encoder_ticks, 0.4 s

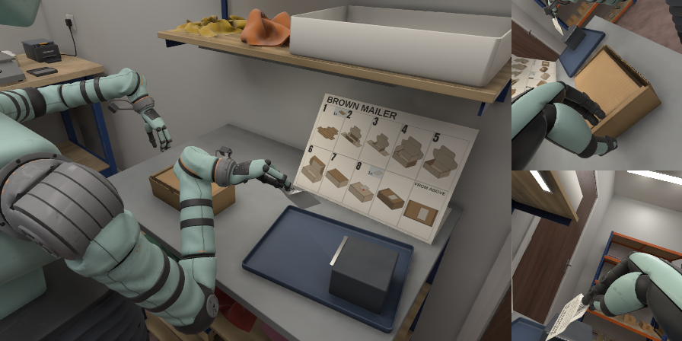R joints 26 16 -23 124 -22 -140 126, 455 -313 1004, 52 -63 -57, -6 -70 71, 0, tips 9 39 102, 16 33 102, 3 45 105. L joints 57 60 -41 99 125 -85 -20, 489 178 927, 0 0 -100, -6 100 0, 26, tips 13 -20 105, 18 -59 106, 4 -59 105. Torso joints 226. Base. Camera -60 -647 1415, 66 53 -52, 62 -78 -1
2349,2228,1784,3455,1797,456,3478,0,9,39,102,16,33,102,3,45,105,2696,2733,1581,3177,3473,1085,1820,26,13,-20,105,18,-59,106,4,-59,105,226,0,0,2048

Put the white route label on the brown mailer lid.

2313,2193,1724,3506,1785,504,3594,0,15,51,97,16,28,99,4,37,101,2696,2733,1581,3177,3473,1085,1820,27,13,-19,105,17,-59,106,4,-59,105,226,0,0,2048
